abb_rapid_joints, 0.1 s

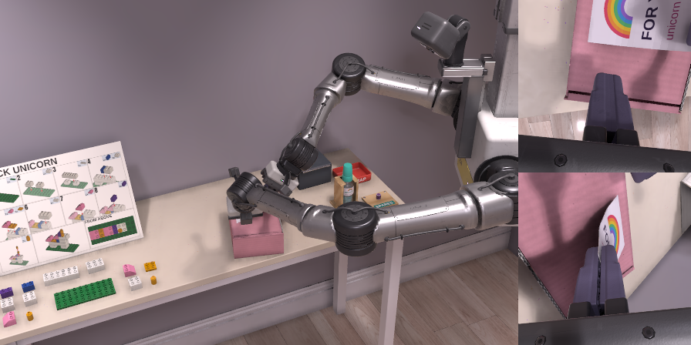R joints 102 17 -116 91 58 -53 -9, 646 -25 145, 63 13 -77, 75 14 64, 0. L joints 84 18 -88 56 106 -66 -46, 695 58 133, 9 -49 -87, -98 -19 0, 0. Torso joints 315. Base. Camera 506 1574 1281, 8 -83 -55, -100 -7 -4
T_ROB_R: MoveAbsJ [101.8,17.4,-115.8,91.5,58.5,-52.9,-9.3], vmax, fine, tool0;
T_ROB_R: g_MoveTo 0.3;
T_ROB_L: MoveAbsJ [84.5,17.7,-87.6,55.8,106.3,-65.9,-46.0], vmax, fine, tool0;
T_ROB_L: g_MoveTo 0.0;
Set_torso [315.2];
Set_base [0.0,0.0,0.0];

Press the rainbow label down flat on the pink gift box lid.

T_ROB_R: MoveAbsJ [100.5,17.8,-116.2,92.8,55.9,-53.1,-7.3], vmax, fine, tool0;
T_ROB_R: g_MoveTo 0.0;
T_ROB_L: MoveAbsJ [84.2,14.9,-87.3,53.1,105.9,-65.7,-46.1], vmax, fine, tool0;
T_ROB_L: g_MoveTo 1.5;
